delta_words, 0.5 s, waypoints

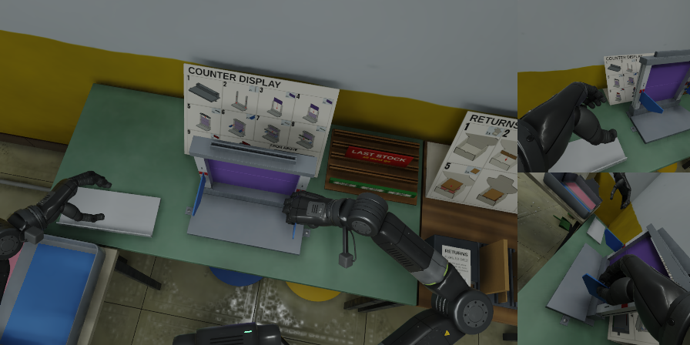R 112 995 268, -13 98 13, -96 -16 22, 0, tips 15 41 124, 21 53 125, 4 54 125, -12 63 122, -27 65 109. L -356 927 296, 65 75 10, -12 24 -96, 60, tips 15 -9 124, 21 -84 125, 4 -85 125, -12 -85 122, -28 -87 109. Base. Camera 1163, 2 93 37, 100 -2 0

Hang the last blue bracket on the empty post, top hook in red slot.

R right 2 away 13 tipaway 0t502519492i498486493m500495497r500500500l500500499 L right 0 open 1t500501500i500500500m500499500r500500500l500500500 B500500500
